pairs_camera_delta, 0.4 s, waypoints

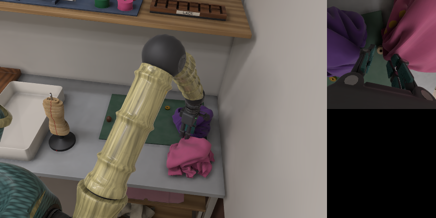R 114 113 1339, -9 74 67, -50 55 -67, 41. Base. Camera 1058, 8 -74 -67

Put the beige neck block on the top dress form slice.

position x=+1 y=+5 z=+6 rotation rx=+0.2 ry=+0.2 rz=-0.3 | base forward=+0 left=+0 turn_left=+0.0
